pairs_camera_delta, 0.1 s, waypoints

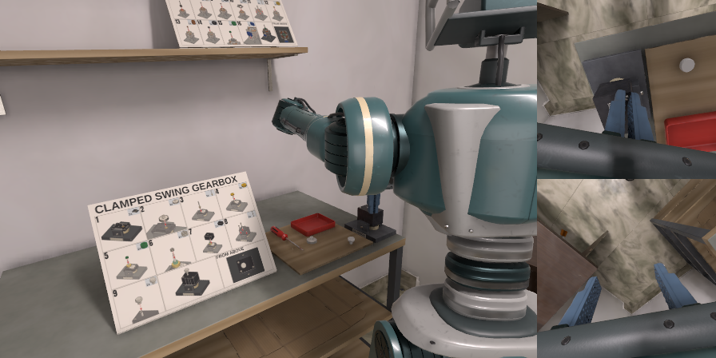R 638 24 966, 6 95 30, -100 4 5, 70. L 342 99 1056, 6 95 32, -99 9 -9, 6. Base. Camera 530, -6 -95 -30

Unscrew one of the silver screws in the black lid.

R: position x=+0 y=+0 z=+0 | L: position x=+0 y=+0 z=+0 rotation rx=-2.7 ry=-39.3 rz=-13.2 grip=+1 | base forward=+0 left=+0 turn_left=+0.0
